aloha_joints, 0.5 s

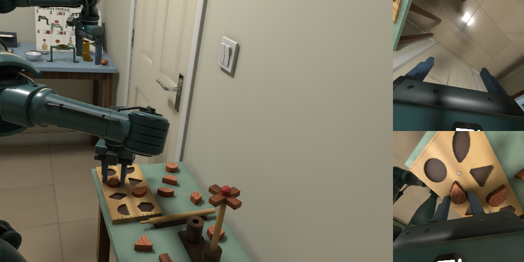R joints 87 61 -110 125 -104 73 29, 346 -236 834, 0 0 -100, 61 -79 0, 43. L joints 113 32 -98 81 -71 97 -131, 513 165 1093, 0 0 -100, 0 100 0, 110. Torso joints 375. Base. Camera -249 -979 1465, 72 56 -42, 66 -74 15
[1.979, 0.555, -1.714, 1.410, -1.243, 1.700, -2.289, 1.00, 1.525, 1.058, -1.919, 2.187, -1.820, 1.276, 0.513, 0.39, 0.375, 0.000, 0.000, 0.000]

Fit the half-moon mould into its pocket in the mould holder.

[1.979, 0.555, -1.714, 1.410, -1.243, 1.700, -2.290, 1.00, 1.580, 1.071, -1.829, 2.085, -1.690, 1.355, 0.732, 0.39, 0.375, 0.000, 0.000, 0.000]
